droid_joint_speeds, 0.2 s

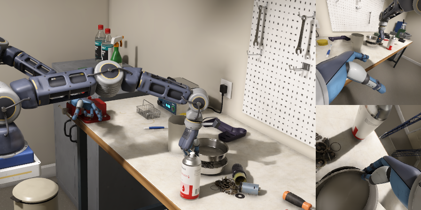R joints 0 80 -52 43 53 81 143, 843 -309 77, 50 8 -86, -86 -2 -51, 0, tips 12 34 104, 20 41 105, 5 43 105, -8 36 46. L joints 75 84 68 128 -27 14 -8, 579 66 135, -29 -80 -53, -94 34 0, 81, tips 13 11 103, 20 -89 104, 5 -90 105, -8 -34 55. Torso joints 681. Camera -98 -1566 836, 49 80 -34, 86 -51 4

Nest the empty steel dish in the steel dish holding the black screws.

[0.01, 0.08, 0.03, -0.02, 0.01, -0.07, 0.01, 1.00, 0.000, 0.000, 0.000, 0.000, 0.000, 0.000, 0.000, 0.000, 0.000, 0.000, 0.000, 0.000, 0.00, 0.00, 0.00, 0.00, 0.00, 0.00, 0.00, 0.00, 0.000, 0.000, 0.000, 0.000, 0.000, 0.000, 0.000, 0.000, 0.000, 0.000, 0.000, 0.000, 0.000]
